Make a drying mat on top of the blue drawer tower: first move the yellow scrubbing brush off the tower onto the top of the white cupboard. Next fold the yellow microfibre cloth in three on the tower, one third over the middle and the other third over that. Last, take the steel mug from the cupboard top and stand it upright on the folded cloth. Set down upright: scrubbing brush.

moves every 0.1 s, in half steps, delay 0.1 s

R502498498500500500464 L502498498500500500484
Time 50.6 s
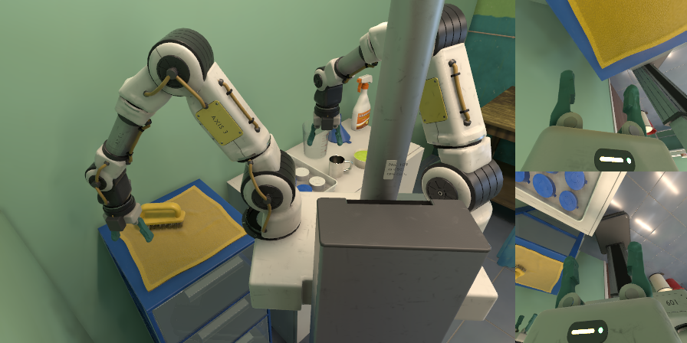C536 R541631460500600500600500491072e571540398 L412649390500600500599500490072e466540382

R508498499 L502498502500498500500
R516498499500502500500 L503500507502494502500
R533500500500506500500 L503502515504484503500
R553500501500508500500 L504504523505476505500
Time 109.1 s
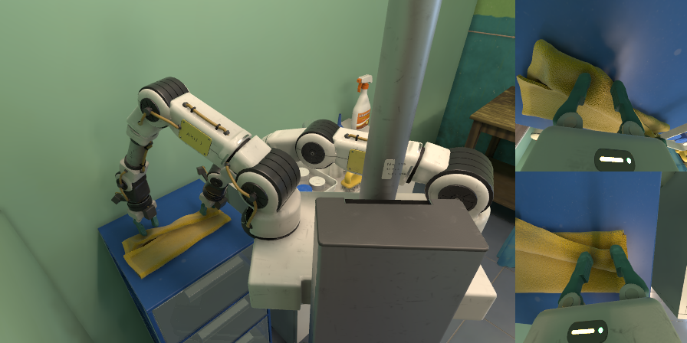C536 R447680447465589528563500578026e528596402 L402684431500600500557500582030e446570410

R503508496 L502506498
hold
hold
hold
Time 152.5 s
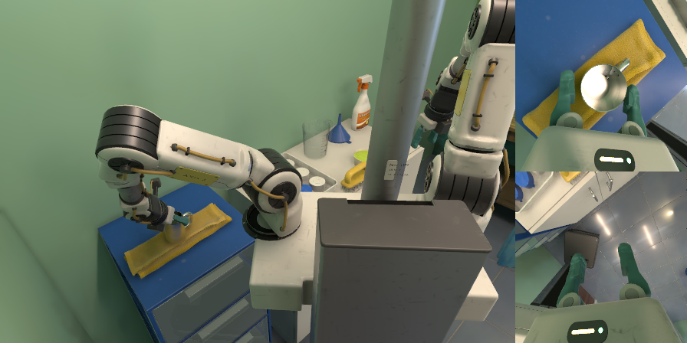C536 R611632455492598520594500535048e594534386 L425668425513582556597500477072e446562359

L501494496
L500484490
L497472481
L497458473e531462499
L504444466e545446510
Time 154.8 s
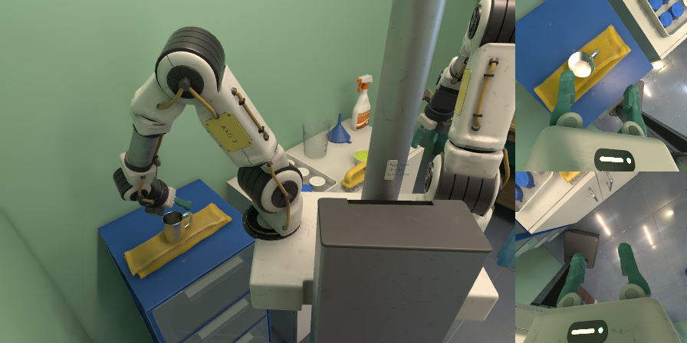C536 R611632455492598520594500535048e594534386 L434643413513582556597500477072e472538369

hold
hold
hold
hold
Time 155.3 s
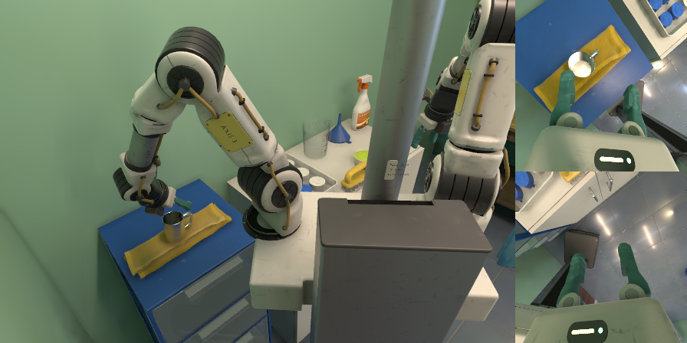C536 R611632455492598520594500535048e594534386 L434643413513582556597500477072e472538369

hold
hold
hold
hold
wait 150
done
